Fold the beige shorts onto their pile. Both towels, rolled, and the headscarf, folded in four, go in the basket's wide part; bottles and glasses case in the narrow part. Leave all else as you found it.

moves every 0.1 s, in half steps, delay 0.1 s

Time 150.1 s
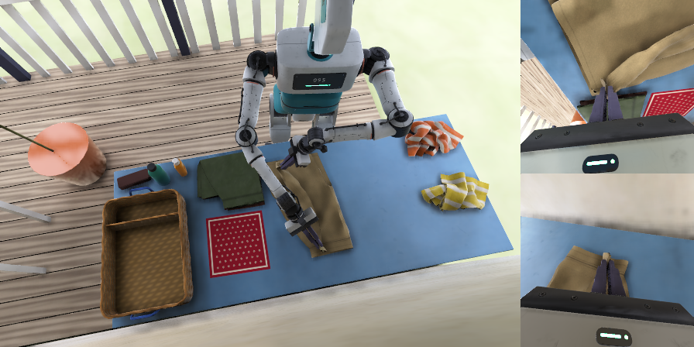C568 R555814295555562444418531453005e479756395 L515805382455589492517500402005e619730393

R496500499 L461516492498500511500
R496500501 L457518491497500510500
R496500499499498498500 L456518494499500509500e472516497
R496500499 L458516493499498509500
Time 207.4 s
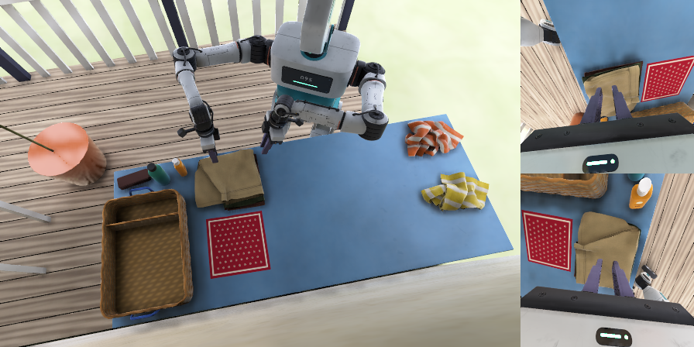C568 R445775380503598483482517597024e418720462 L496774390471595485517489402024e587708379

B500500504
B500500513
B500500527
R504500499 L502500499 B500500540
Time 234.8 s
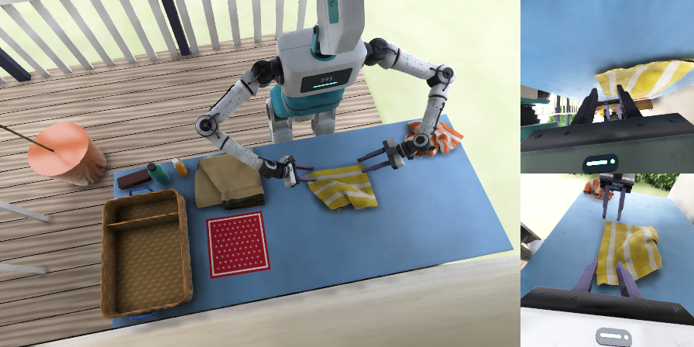C568 R555811376581557514517500402044e439753405 L607813386419557486517500401046e685753463

R512530504500500500500 L491520499
R511530502 L493518498
R507522502 L496516499
R502514499 L498512501
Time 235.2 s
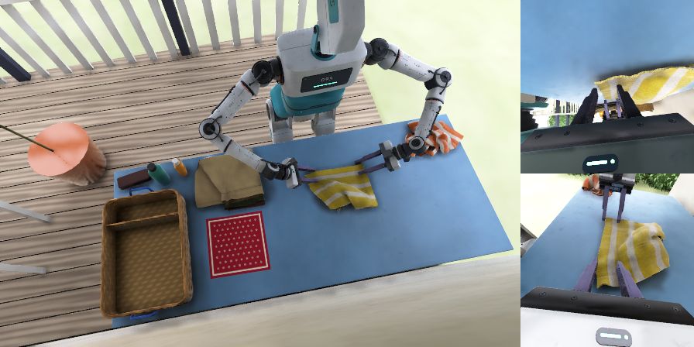C568 R558817377581557514517500402044e442756404 L606817386419558486517500402046e684755462

R499510498 L500510500
R500510500 L499510498
R500510500 L500510500
R500510500 L500510500500500500497
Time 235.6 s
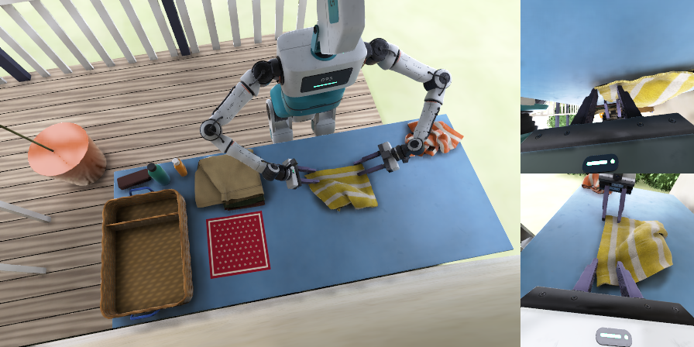C568 R558819377581557514517500401044e442757404 L606819386419557486517500401046e684756462

R500510500
hold
L501508502502500499509
L501508502
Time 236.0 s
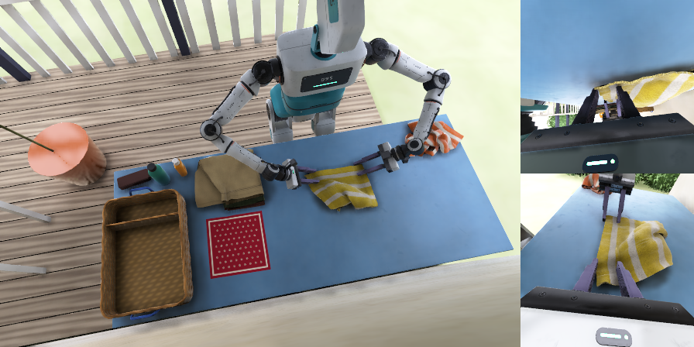C568 R558819377581557514517500402044e442757404 L606819385419557485517499402043e684756462

hold
hold
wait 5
R500510500501500502490 L503508501502500499490
R500510500501500502490 L503508501502500499490
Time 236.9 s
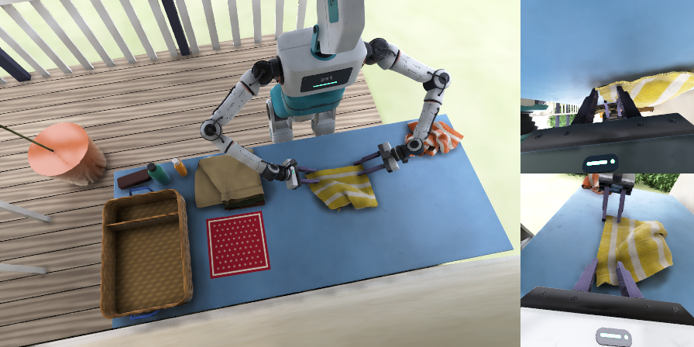C568 R558819377581557514517500402044e442758404 L606819386419557485517499401045e684756462

R500510500501500502490 L502508499502500499490
hold
L501508502504500499494
R499510503499500503494
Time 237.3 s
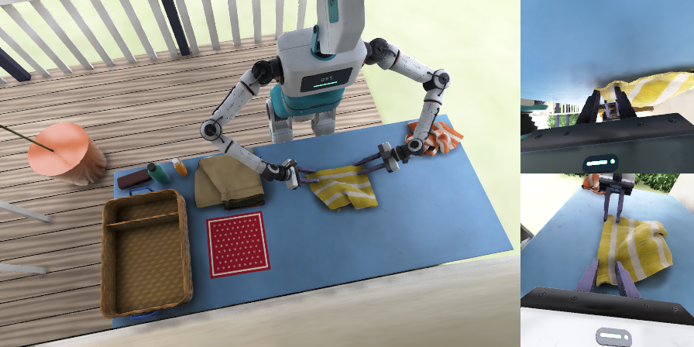C568 R558819376581556514517500401035e442758404 L606819385419556485517499402035e684756462

hold
hold
hold
hold
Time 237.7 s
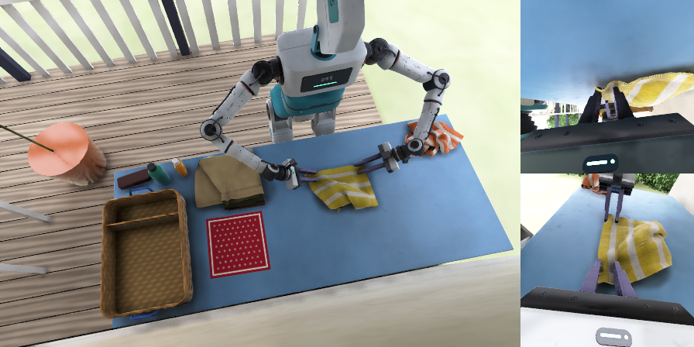C568 R558819376581557514517499401029e442758404 L606819385419557485518499402029e684756462

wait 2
R498510501501500502490 L501508504501500497490
R498510501501500502490 L501508504501500497490
R498510501501500502495 L501508504502500499490
hold
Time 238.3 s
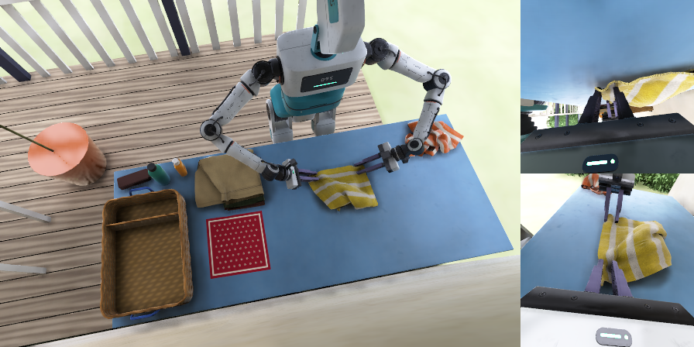C568 R558819376582556514517499401019e442758404 L606819385419557485518499402029e684756462

L501508504504502499492
hold
L501508502501500497500
hold
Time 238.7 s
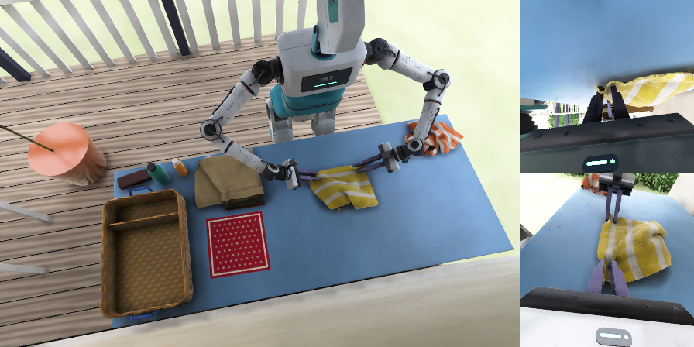C568 R558819376582556513517499401015e442758404 L606819385419557485517499402019e684756462

hold
hold
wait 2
R499510503501500504492 L501508504502500499493
R499510503501500504492 L501508504502500499493
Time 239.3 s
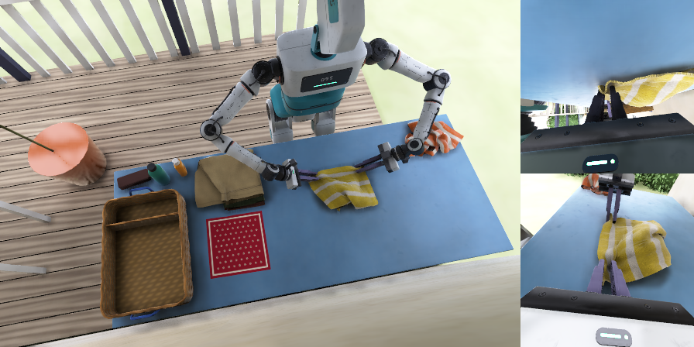C568 R558819376582556513517499401015e442758404 L606819385419557485518499402006e684756462

R499510503501498502492
R499510503501498502494
hold
hold
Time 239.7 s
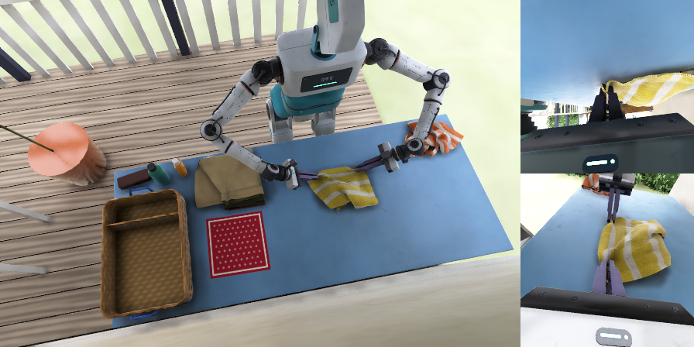C568 R558819376581556514517499402006e442758404 L606819385419557485518499402006e684756462

hold
R498510501501500502490
hold
hold
hold
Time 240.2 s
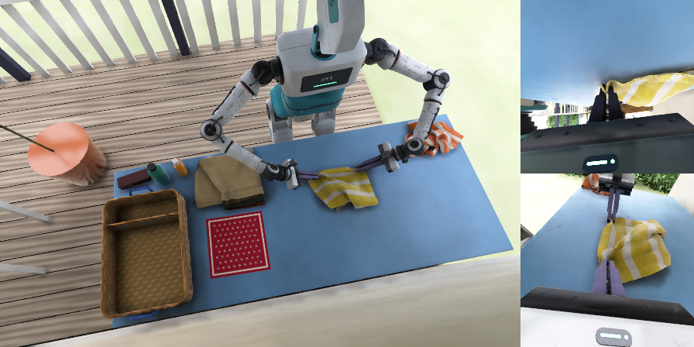C568 R558819376582556514517499402004e442758404 L606819385419557485518499402006e684756462

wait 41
R497478497 L505478496
R497448491 L507446489
R501428483500500500500 L506426479502500499490
R500426477501502497500 L504426475501498502500e505470490
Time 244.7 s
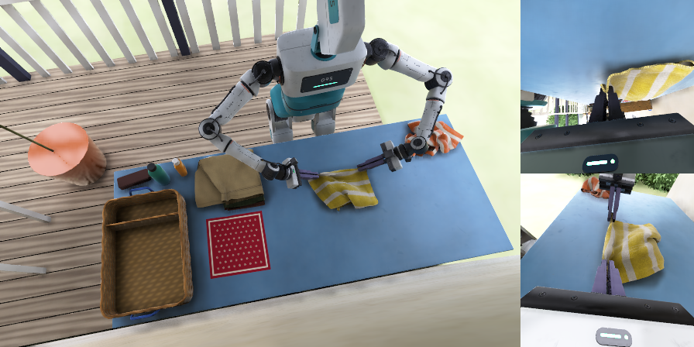C568 R558810374581557514517499401004e441754404 L607809383419557485518500402005e685753462

R504426473 L505428473499498504500
R504428473501502497500e499472492 L508428474499498504500
R503428472501504497500e501472491 L508428474499498503500
R503428472e503476490 L505428473499498503500
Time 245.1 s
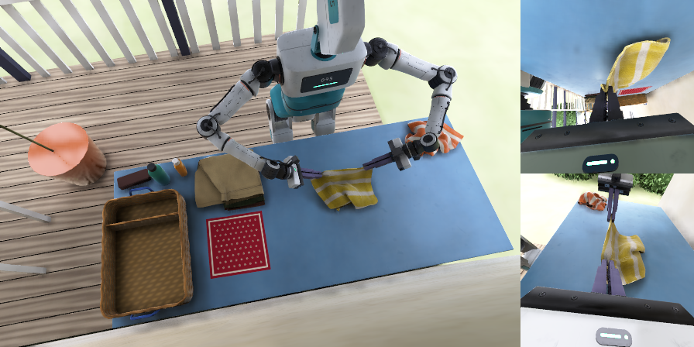C568 R558794368582555513515500401004e441748402 L608793377418555484520500402004e685747460

R503428472499502496500e505476490 L505430473499496503500
R504428473499502496500 L507428472499496503500
R502428474501504497500 L506428475
R504430473501504497500 L506430475501498504500
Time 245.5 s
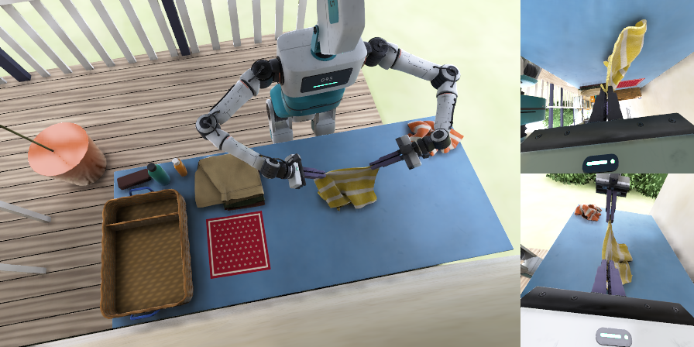C568 R559778362584554511513500401004e442743400 L609778371418554482521500402004e685743456

R503434472499504496500 L507434472499496504500
R502438470499504496500 L507438470499494503500
R504440469501506497500 L507440470499494503500e495478485
R504440469501506497500 L507440470499494503500e494476481
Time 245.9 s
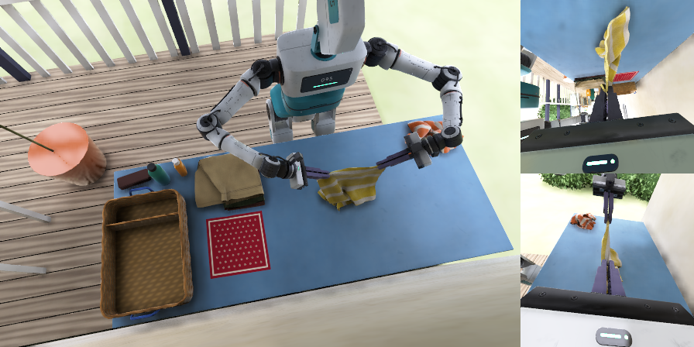C568 R560763356585551508510500400004e445739397 L610763365417552479525500403004e683740452

R505440471499506496500 L507440470499494503500e493476479
R504440469499506496500e511482490 L507442470499494503500
R504440469499506498500e514474487 L507440470499494503500
R505440471501506497500e515474488 L505440471499494503500e492486490
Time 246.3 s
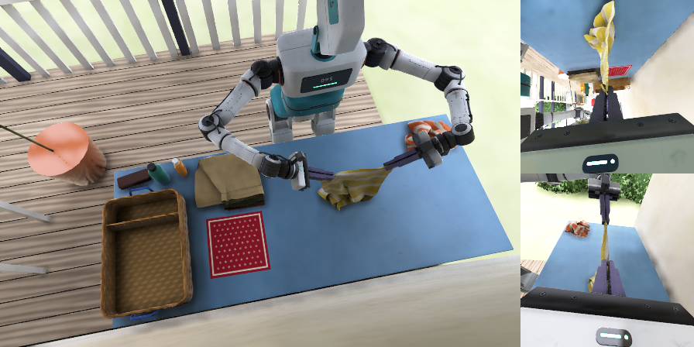C568 R561750349587550505506500400004e448734394 L612750358417550475528500404004e681734447

R505442471501506496500 L507442470499494503500
R502440470499506496500 L506440468499494503500
R504440469499506498500 L507440470499494503500
R505438471501508497500 L507440470499492504500
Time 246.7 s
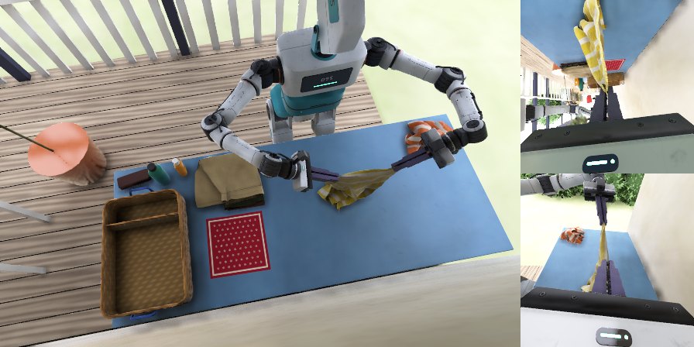C568 R562737343588548502502500400004e453730391 L613737352417548471532500405004e678730441

R504436473501508496500 L505436473499492504500
R502434476498508494500 L505434477499490503500e487466487
R503432478498510494500 L505432477497490503500e488464489
R503432478499510496500 L505432477498490505500e485468488
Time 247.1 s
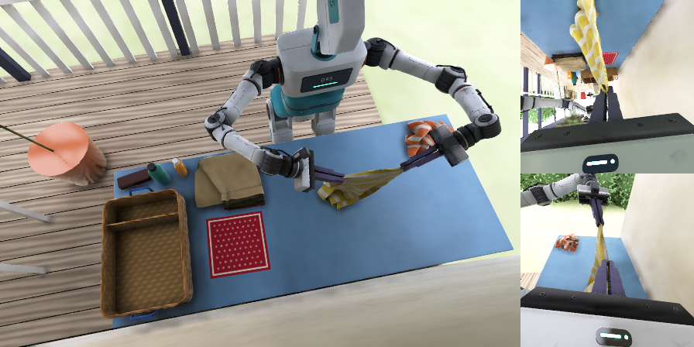C568 R563722337590544496496500400004e457724389 L614722346418545466538500408004e674723437

R502432476499510496500 L505432477498490505500
R503438478501510496500 L504438480499490503500
R502460487 L502460489499494503500
hold
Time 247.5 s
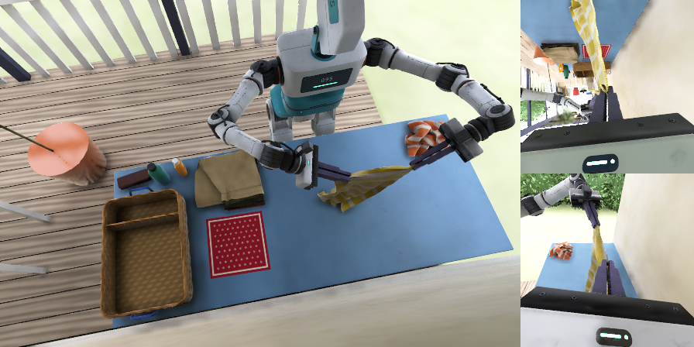C568 R564710333590542491490500400004e461719388 L614710342418543461543500410004e671718435

L501500497
hold
hold
R498500501
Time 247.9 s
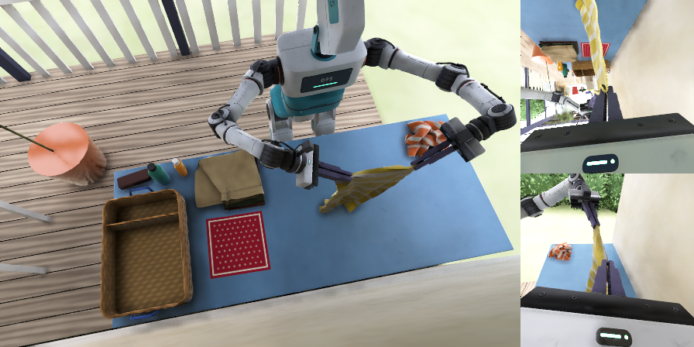C568 R564710333590542491490500400004e461719388 L614710342418542461543500410004e671718434

hold
hold
R497500499
hold
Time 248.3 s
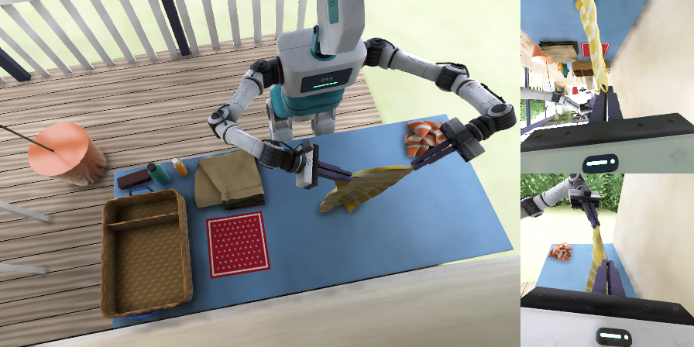C568 R564710333590542491490500400004e460719388 L614710342418542461543500410004e671718435

R498500501
R498500501
hold
hold
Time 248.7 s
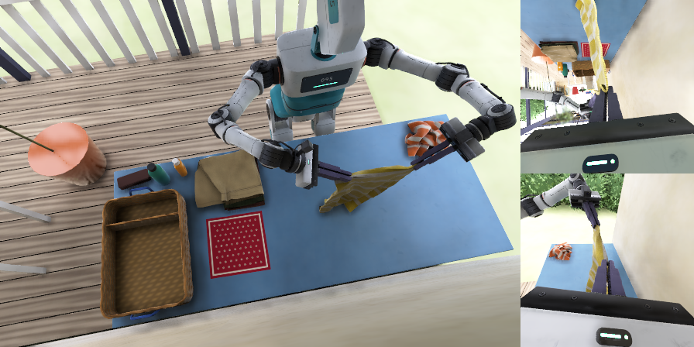C568 R564710333590542491490500400004e460719388 L614710342418542461543500410004e671718434

hold
hold
hold
hold
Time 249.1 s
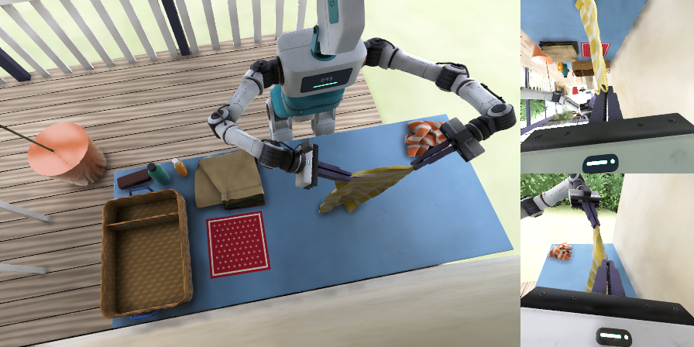C568 R564710333590542491490500400004e460719388 L614710342418542461543500410004e671718434

hold
hold
hold
hold
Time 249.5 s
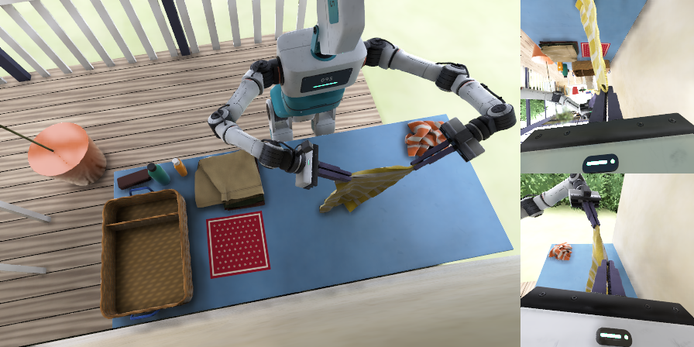C568 R564710333590542491490500400004e460719388 L614710342418542461543500410004e671718434

hold
hold
hold
hold
hold
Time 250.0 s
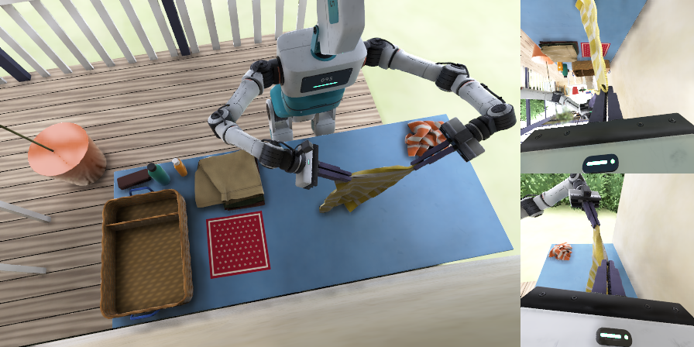C568 R564710333590542491490500400004e460719388 L614710342418542461543500410004e671718434

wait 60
R501476489499506496500 L503476490499494503500
R502452480498510494500e507476502 L506450481498490505500
R501440478497510492500e510470503 L506440479496490506500
R501442478499510492500 L506444479496490506500
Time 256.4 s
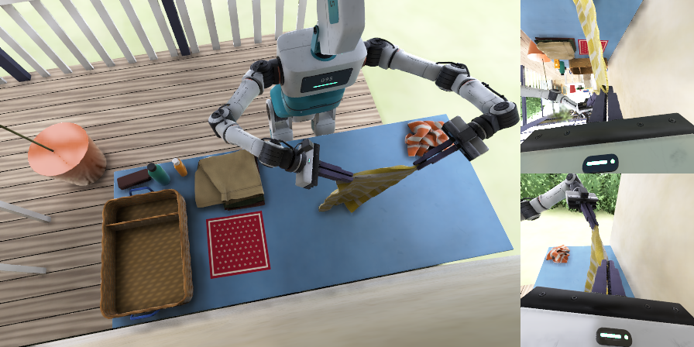C568 R564703331591540487486500401004e462715389 L615703340419539457547500412004e668714433

R502444476499510492500 L507444477496490508500
R503446478497510492500 L507446478496490508500
R500466487 L506466487
L502488495
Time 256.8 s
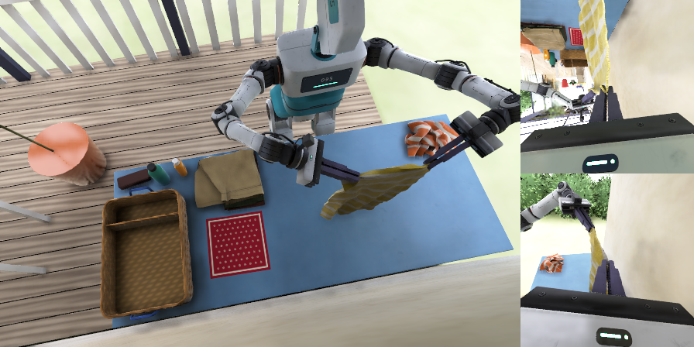C568 R565692326592534481480500402004e465711388 L616691335420534451552500415004e664710430

hold
L502502499500498500500
hold
R498500501
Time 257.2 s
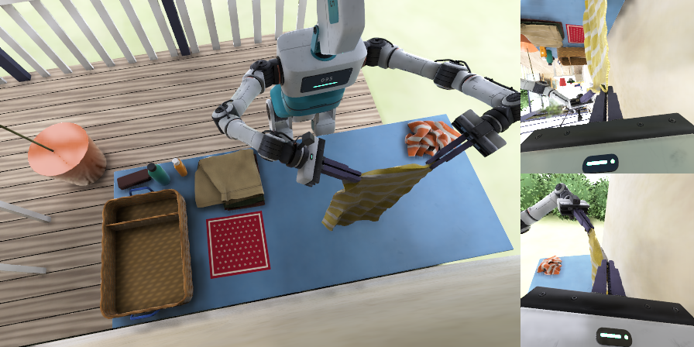C568 R565691326592534481480500402004e465711388 L616691335420534450553500415004e664710431

hold
hold
hold
hold
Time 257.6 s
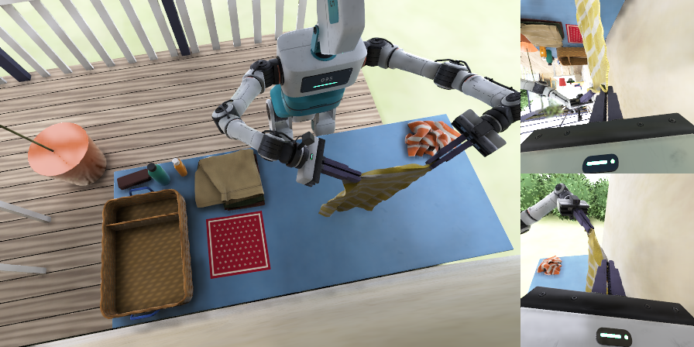C568 R565691326592534481480500402004e465711388 L616691335420534450553500415004e664710431

hold
hold
R504504475499508498500 L506504475498492501500
R508508449499514496500 L510508450499486503500
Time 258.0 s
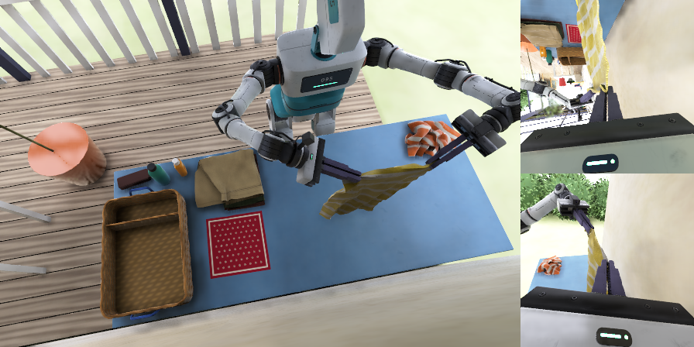C568 R565691325592534480479499402004e466711388 L616691334420534450553500415004e664710430

R510512437499516496500 L510510437497484503500e480496484
R510510437498516494500 L510508437497484503500e478496484
R511508439498516494500 L512506441497482503500e478498480
R510508442499518496500 L512508441497482503500e476500481
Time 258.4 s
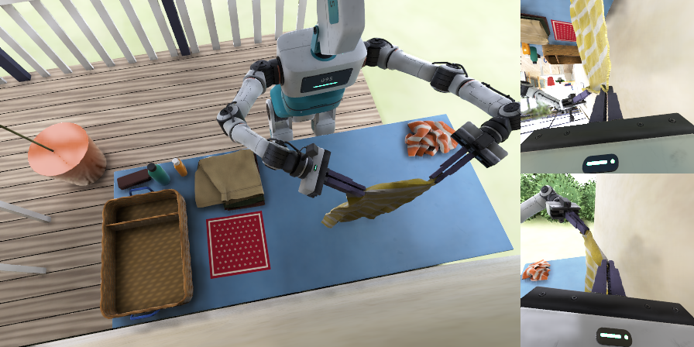C568 R568693312590530470468500405004e472711386 L618693321426531441562500422004e658709425

R509514446499518496500 L511512446497484503500
R508516451498516494500 L508516451497484503500
R508518455496516495500 L507518453495482504500
R508518455497516497500 L508518455495482504500
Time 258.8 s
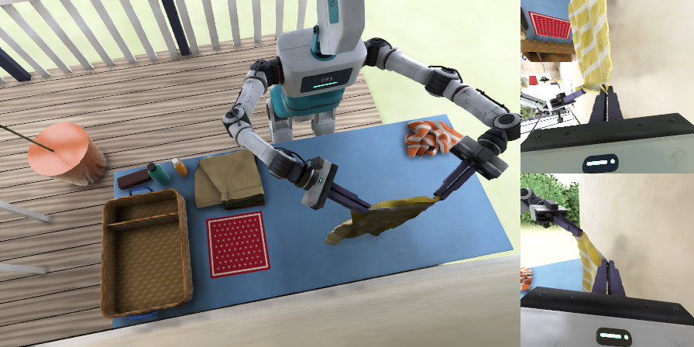C568 R570696301587527459457500410004e475713384 L620696310432528432571500430004e655711422

R509518457499516496500 L510518456497484503500
R507522459499516496500 L508520461499486503500
R501530483499506498500 L502530482500494500500
R498538511501496502500 L499538509501502497500
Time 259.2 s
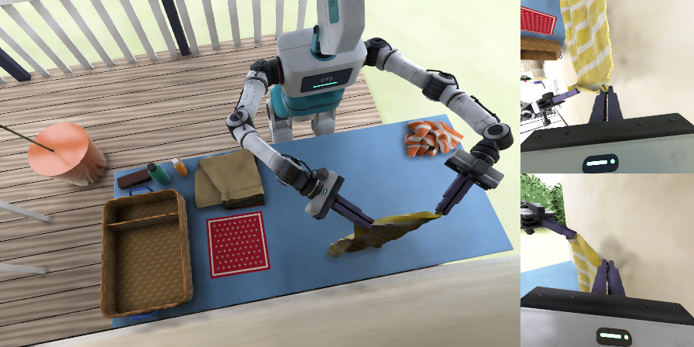C568 R572701292583525450448500414004e477715383 L621701301439525425578500437004e654714420

R495542523501492504500 L499542522501508497500
R496544525501490504500 L498542526503510497500e527520516
R492540532504488505500 L496542533505512496500e527516518
R491536541504486505500 L493536541505514496500e528518520
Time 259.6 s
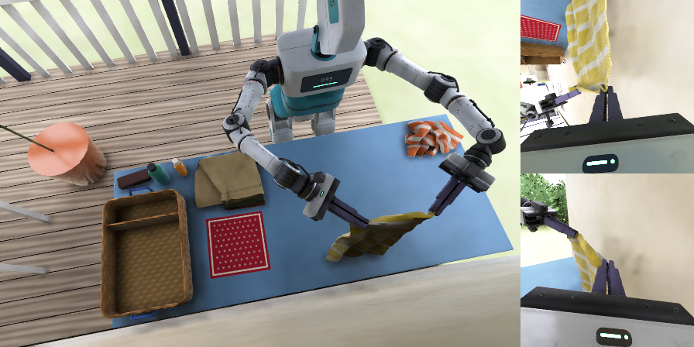C568 R571710297585527455454500411004e471720384 L621710306435528429574500433004e661719424

R490532546502486506500 L493534547505516496500e528514520
R490534546502484506500 L495534546505516496500e525514519
R490534546503484508500 L494534544505516496500
R492536545503484508500 L492534545504516494500
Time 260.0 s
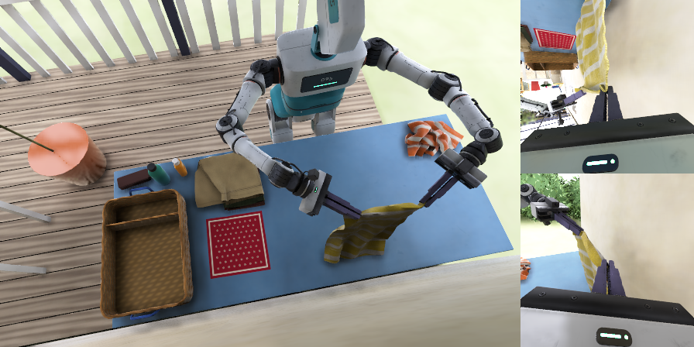C568 R569718307588532465463499407004e465724385 L619718315429532438566500425004e666723428

R491538548502484506500 L492538551504516494500
R490546552502484506500 L493544553504516494500
R491548554502484506500 L491548554502516495500
R489548554503484508500 L491548554502516495500
